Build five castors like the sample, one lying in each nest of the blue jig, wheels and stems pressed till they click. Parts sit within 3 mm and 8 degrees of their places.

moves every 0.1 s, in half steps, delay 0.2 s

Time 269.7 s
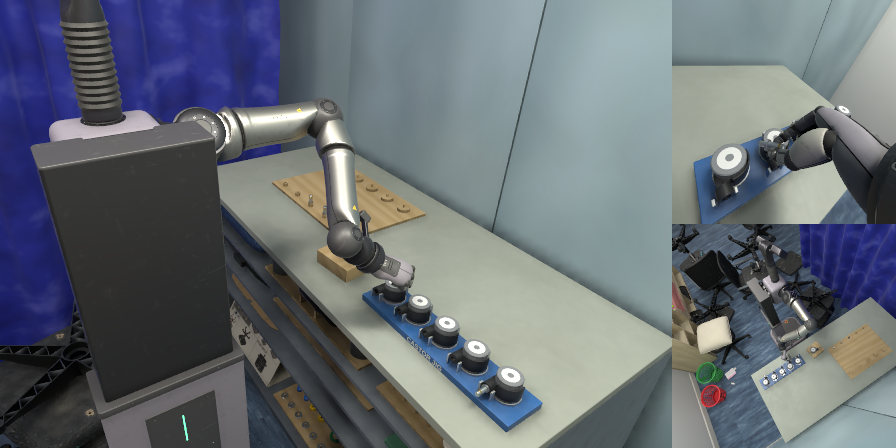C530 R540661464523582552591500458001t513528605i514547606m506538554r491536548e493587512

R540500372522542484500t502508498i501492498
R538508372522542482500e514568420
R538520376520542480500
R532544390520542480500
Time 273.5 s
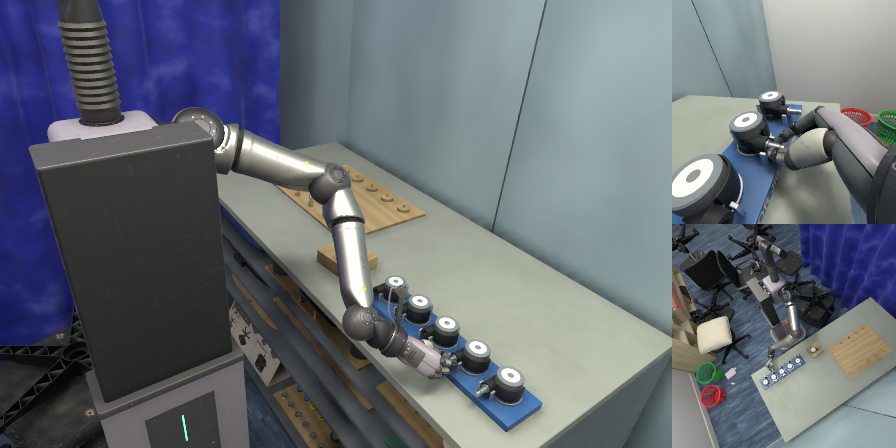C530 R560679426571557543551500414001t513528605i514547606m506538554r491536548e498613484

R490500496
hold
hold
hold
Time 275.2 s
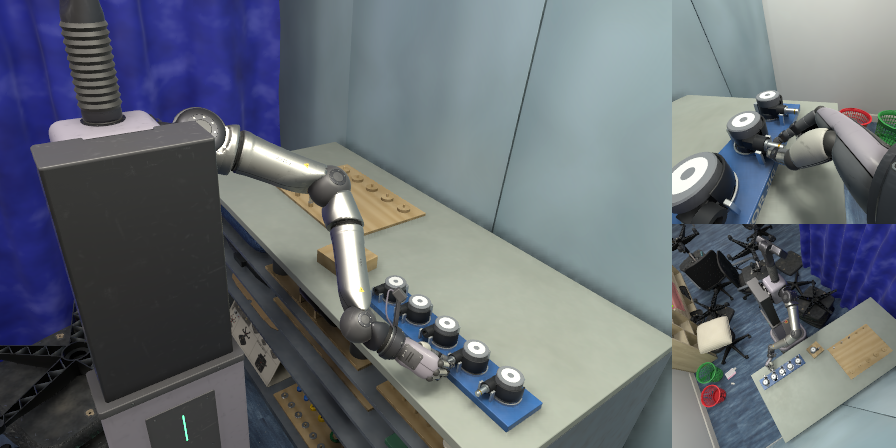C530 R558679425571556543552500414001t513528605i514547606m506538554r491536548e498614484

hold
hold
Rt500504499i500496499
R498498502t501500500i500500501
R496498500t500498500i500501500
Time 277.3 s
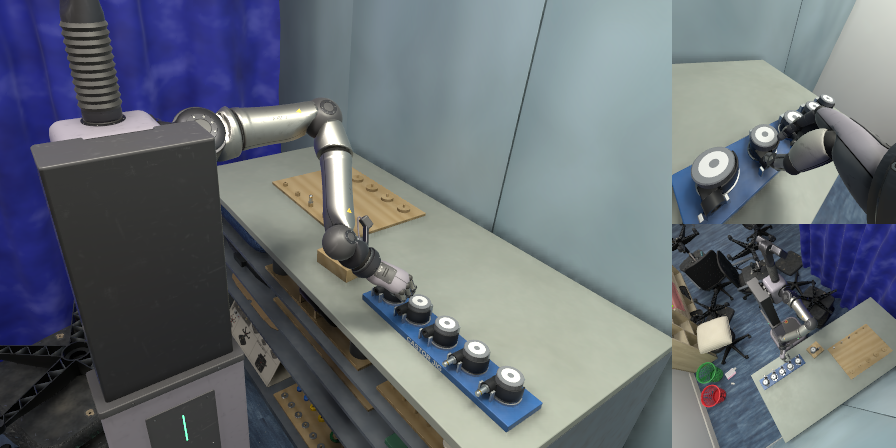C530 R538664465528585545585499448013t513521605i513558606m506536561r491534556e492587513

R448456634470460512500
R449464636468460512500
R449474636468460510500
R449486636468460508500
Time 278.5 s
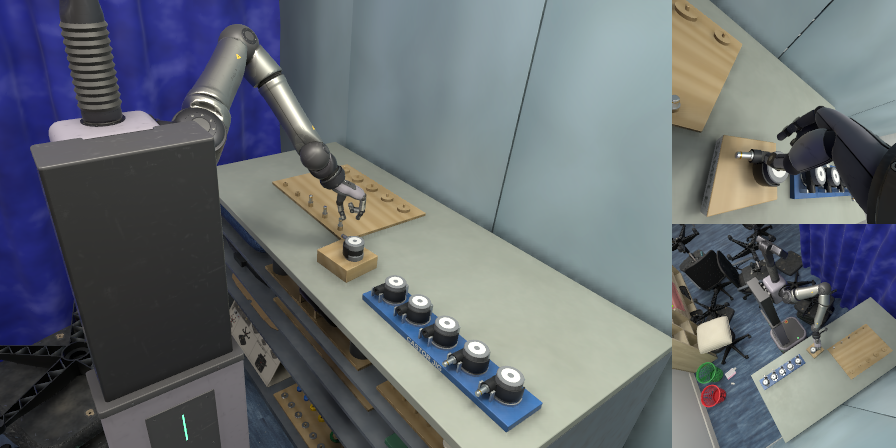C530 R512656531500600500599500512013t513521605i513558606m506536562r491534556e445555536

R443532636468462490500
R443538636468462490500
R440536634470462488500
R442524634472460486500
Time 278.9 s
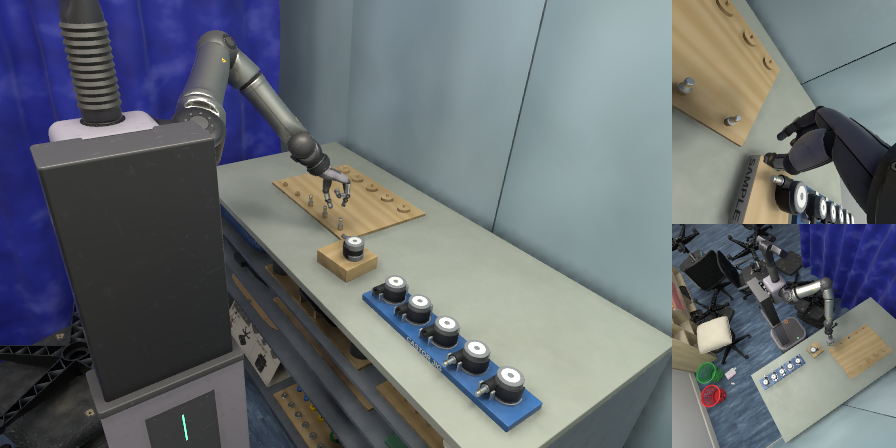C530 R503660552507598482594499534013t513521605i513558606m506536562r491534556e432559539

R442514634472460484500e480544512
R442506634474460482500e490544512
R442506632474462482500
R444514626476462480500
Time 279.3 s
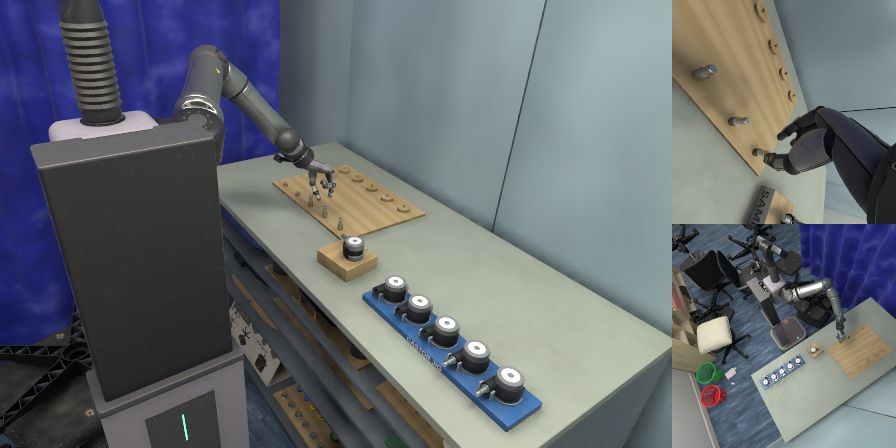C530 R494664574520593469584500554013t513521605i513558606m506536562r491534556e426567541

R448528616478464480500
R460540584484470484500
R476546550490480488500
R490534520
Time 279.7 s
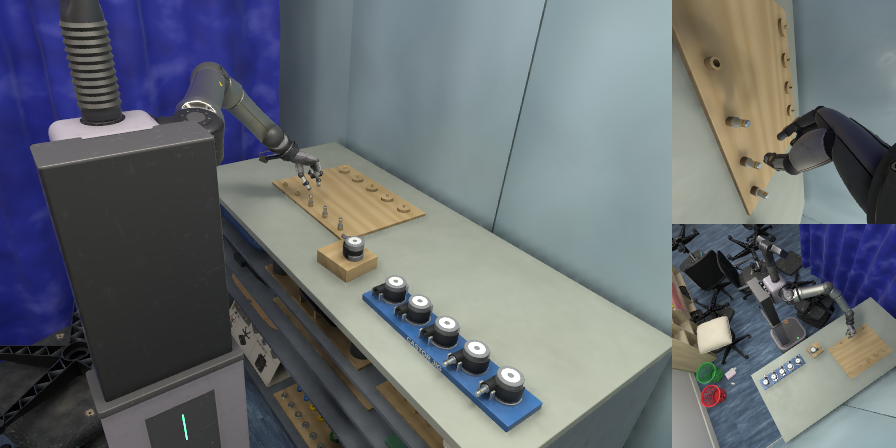C530 R486667594537585462571500570013t513521605i513558606m506536562r491534556e426577544

hold
R498504500500498500500
hold
hold
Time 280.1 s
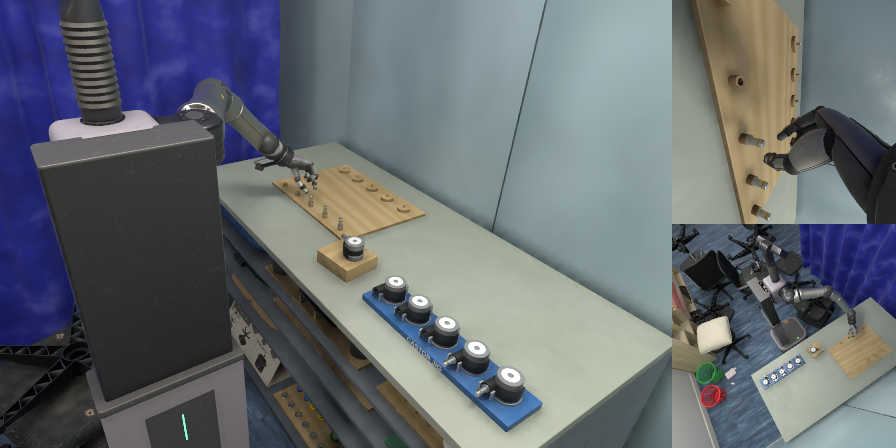C530 R484672599543582462566500575013t513521605i513558606m506536562r491534556e426587544

hold
hold
hold
R502496496
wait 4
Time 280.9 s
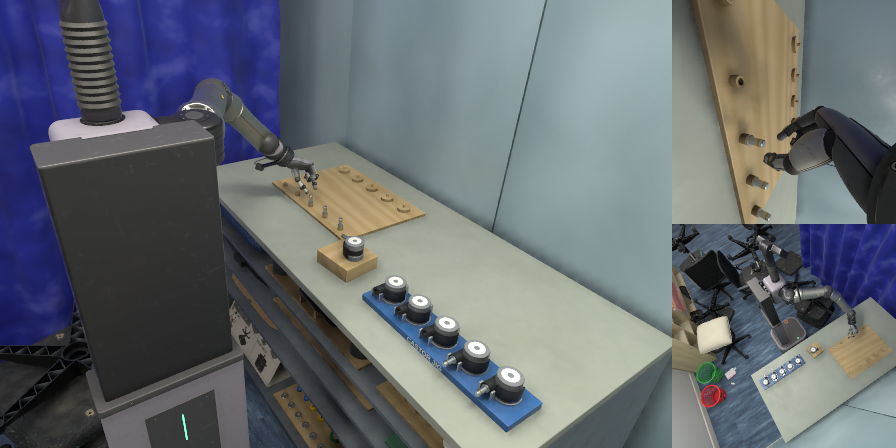C530 R484672599543582462566500575013t513521605i513558606m506536562r491534556e426587544

R500506498
R500516498
R500530496
R498538498t500502499i500498499
R498536498i500498500
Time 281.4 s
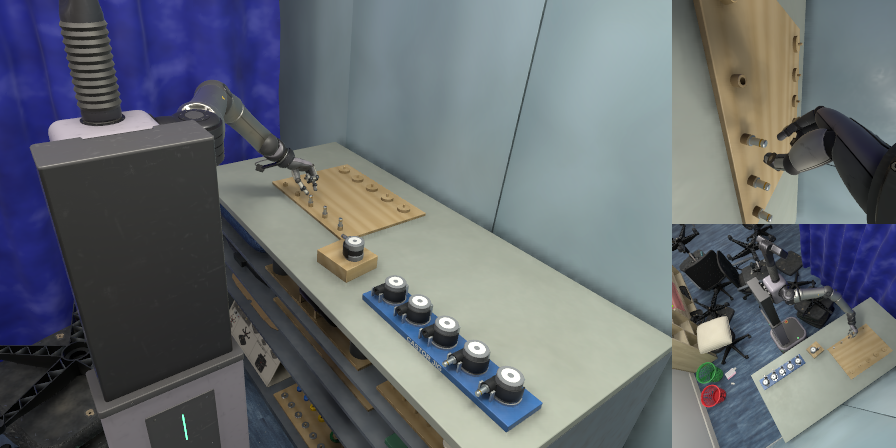C530 R485674598543582462566500575013t513521605i513558606m506536562r491534556e427588544

R498528498t500502500
R500516498
hold
hold
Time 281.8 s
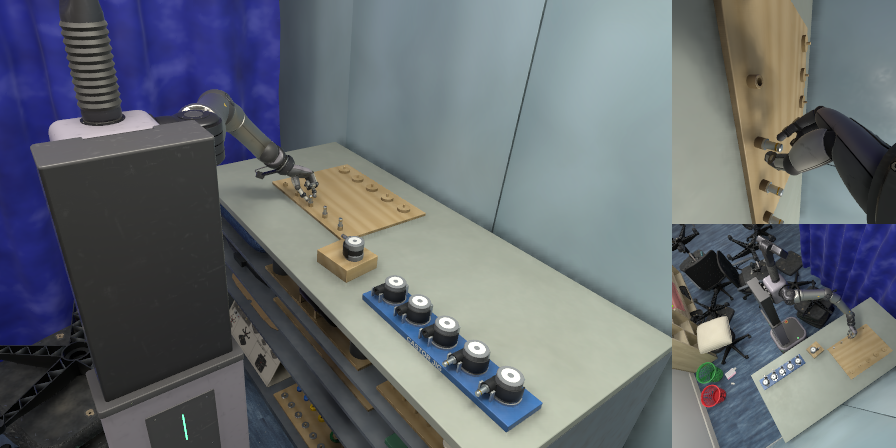C530 R484680598543582462566500575011t513523604i513556606m506536562r491534556e428593544

Rt499505500i500495500
Ri500494500
Rt500506500i501494500
Rt500506500i501493500
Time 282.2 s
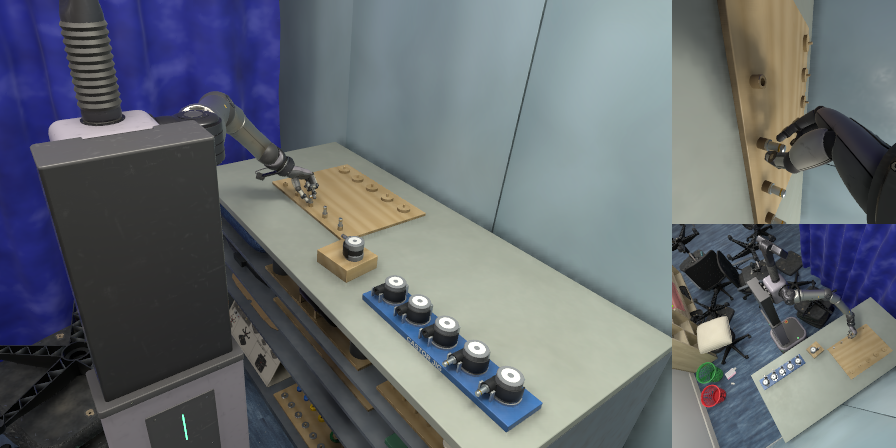C530 R484680599543582462566500575008t513525605i513554606m506536562r491534556e428595544

Rt501506500i501494500
Rt500502499i500497499
Rt501506497i501494497m500500499r500500499
Rt501508497i501492497m500500497r500500497
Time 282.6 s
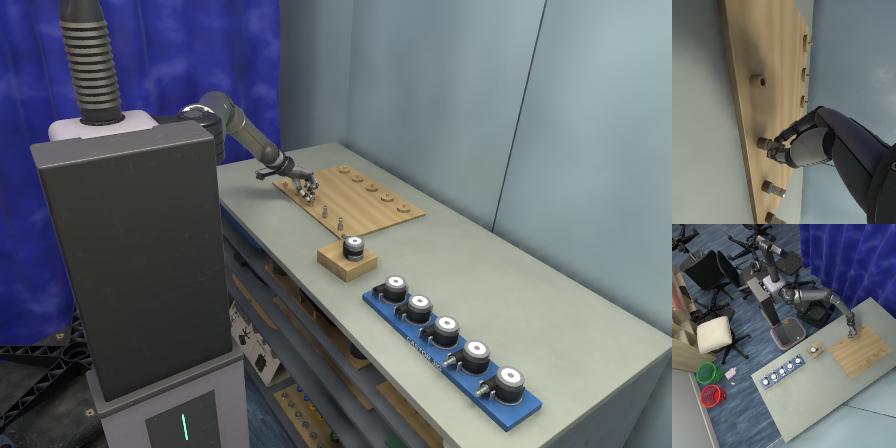C530 R484680599543582462566500575001t512529605i513549607m506536562r491534556e428595544

Rt501510497i501491497
Rt501509498m500500497
Rm500500497r500500498
Rr500500498
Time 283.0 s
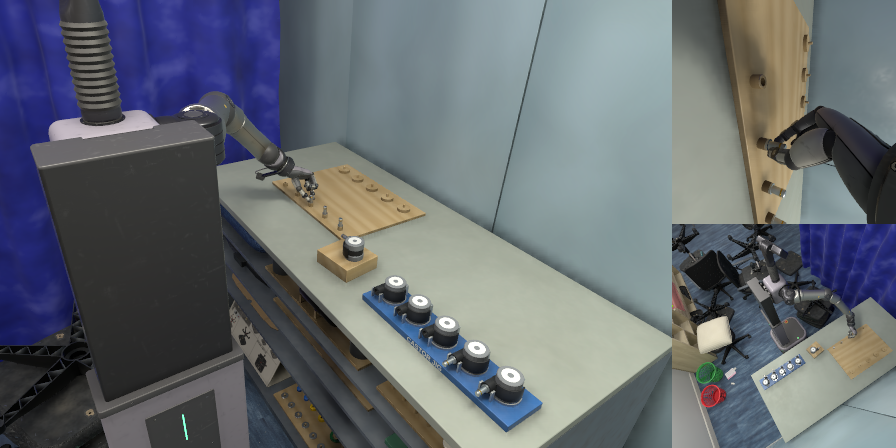C530 R484680599543582462566500575000t513530604i513548606m506537559r491534553e428595544

hold
Rm500500497r500500498
hold
R500486496
R500466496m500501499r500501498
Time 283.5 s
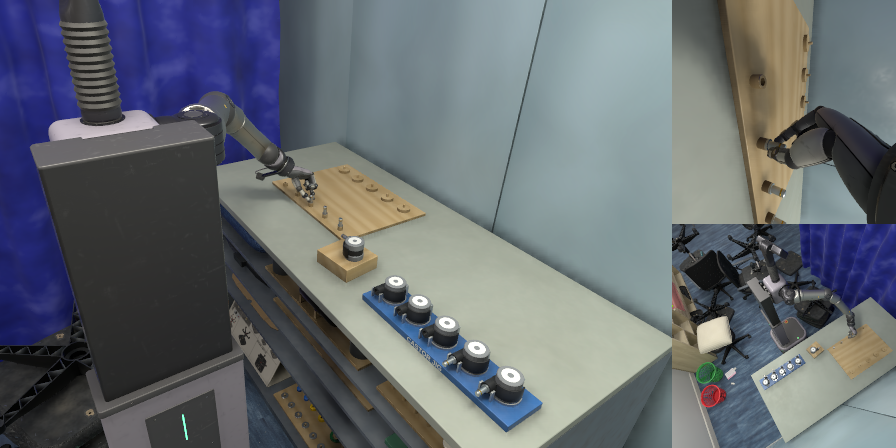C530 R484680598543582462566500575000t513530605i513548606m506537556r491534550e428595544

R502438492504506504500
R508412482508518512500
R516406460514530518500
R528416430516536522500
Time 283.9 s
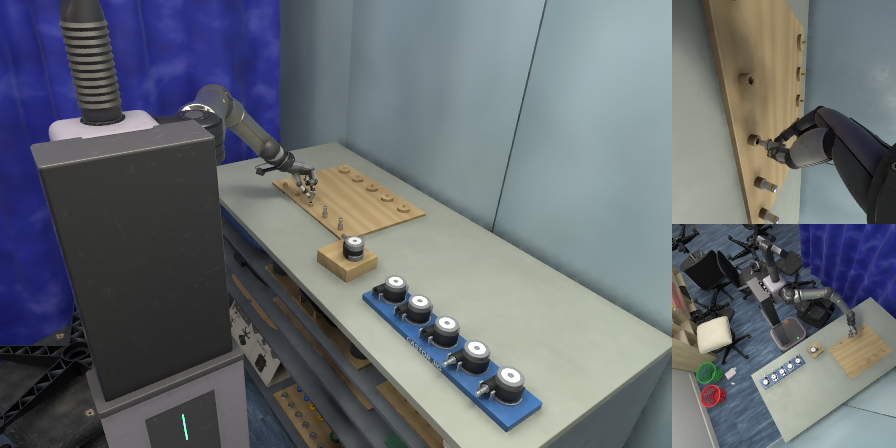C530 R485675598542583462567500574001t513530605i513548606m506538554r491535548e427590544

R538440406518540522500
R544462390520540522500
R546480382522542522500
R546490378524540520500
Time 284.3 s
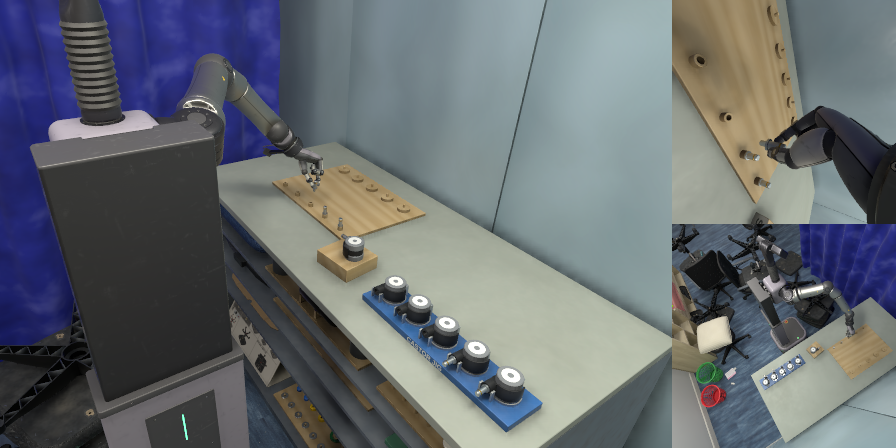C530 R489662587524590464580503560001t513530605i513548606m506538554r491535548e429572543

R546492376524540518500
R546486376524540516500
R546476376526542516500
R546466378526542516500
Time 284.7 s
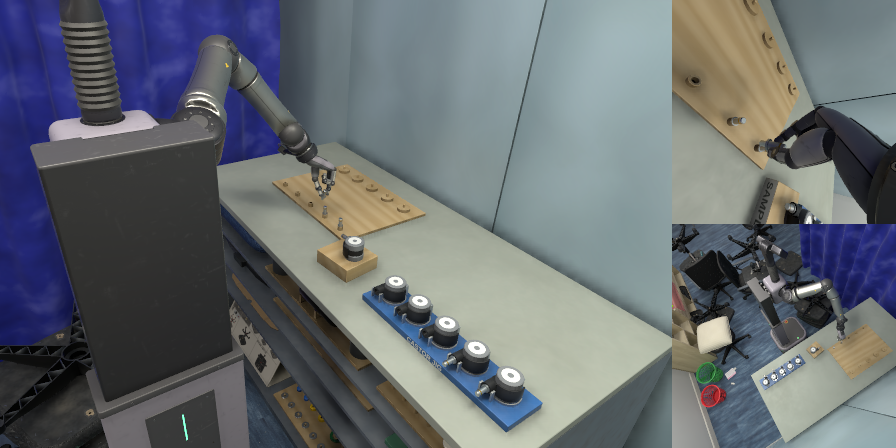C530 R496661568506596473591506541001t513530605i513548606m506538554r491535548e433561540

R544464376528540514500
R544464376528540512500
R542472376528540510500
R542482376528540508500
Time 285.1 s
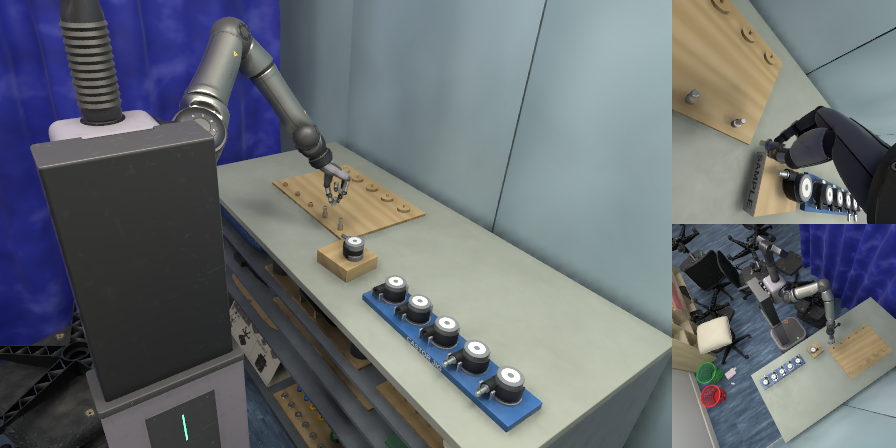C530 R504656549492599488597510520001t513530605i513548606m506538554r491535548e441551534

R542492376528540506500e578474450
R542496376530540504500e580482448
R540500376530542504500e582488444
R538500376530542502500e578498448
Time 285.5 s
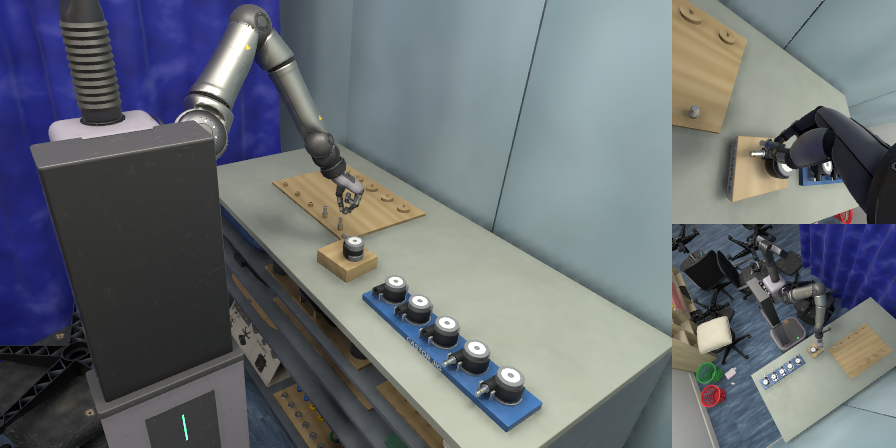C530 R511653530487599507599513499001t513530605i513548606m506538554r491535548e454543526

R538502376530540500500e570512462
R538502376530540498500e562528480
R536502378530540498500e556548498
R536502378530540496500e556568512
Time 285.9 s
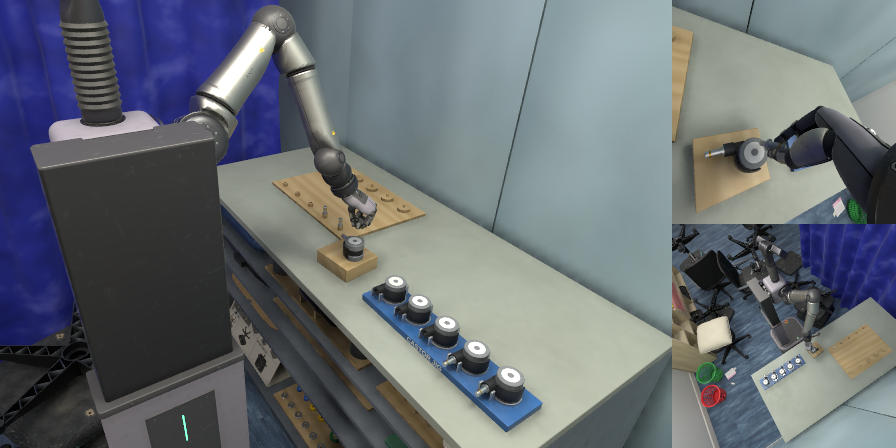C530 R518653511490596527596516479001t513530605i513548606m506538554r491535548e466542517

R536508378528540494500e560592518
R536518378528540492500e566616516
R538528380528540490500e570634506
R538534380528540488500
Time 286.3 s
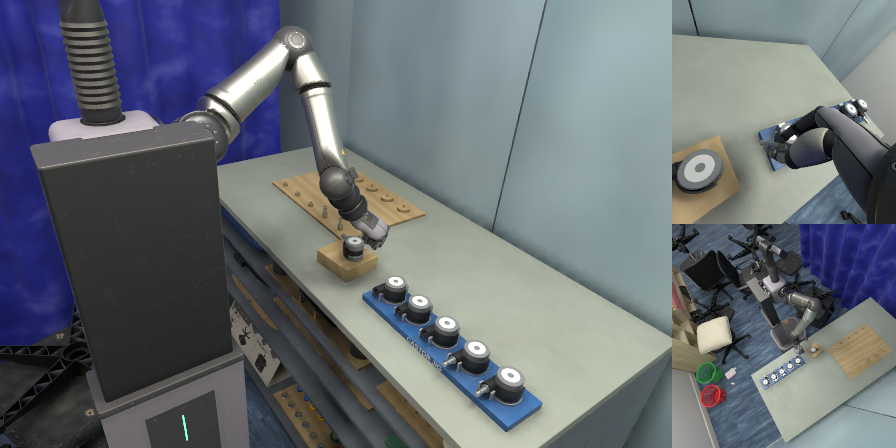C530 R525654491499590544590519461001t513530605i513548606m506538554r491535548e476552518

R536532378528540486500
R534528378528540486500
R534520378528540484500
R534512380526542482500
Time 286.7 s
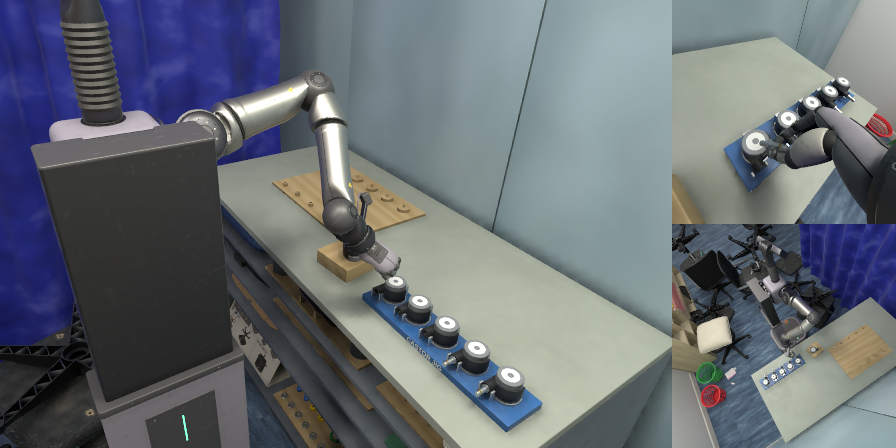C530 R532659472516581556581522445001t513530605i513548606m506538554r491535548e488573517

R532516384524542480500
R532526388522542480500
R526548402522540478500
R520572424522540478500
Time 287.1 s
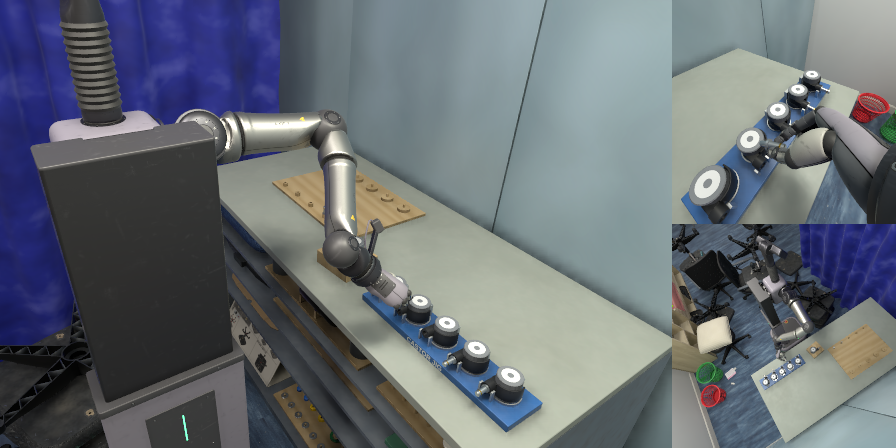C530 R539662453537570561568524431001t512530605i513548606m506538554r491535548e495592508

R510584448518534480500
R502578472512526486500
R498556490506516490500
R498532498
